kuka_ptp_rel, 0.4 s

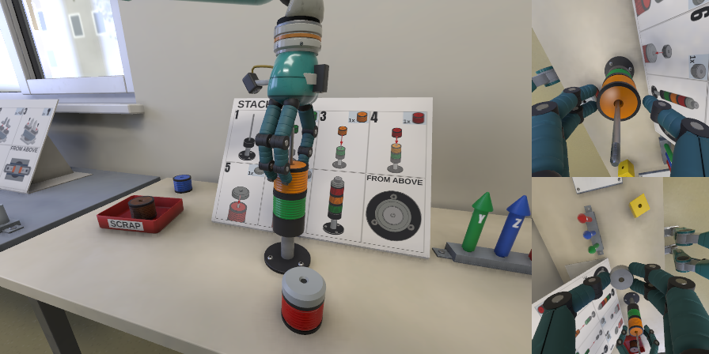R joints 118 71 -74 99 107 -97 -116, 501 -207 297, 0 0 -100, -99 14 0, 21, tips 0 -20 145, 12 18 146, -12 18 146. L joints 108 50 -76 98 -86 88 53, 502 82 167, 0 0 -100, 95 -31 0, 57, tips 0 37 146, 12 -37 147, -12 -36 147. Torso joints 414. Base. Head 17 19. Camera 189 27 257, 90 28 -32, 29 -96 0

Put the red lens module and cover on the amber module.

R: GRIP(6.0)
L: PTP_REL {A1 0.89, A2 0.42, A3 0.56, A4 0.08, A5 0.96, A6 0.94, A7 -0.07}
L: GRIP(63.4)
L: SET_index({index_x 0.0, index_y 1.7, index_z 0.0})
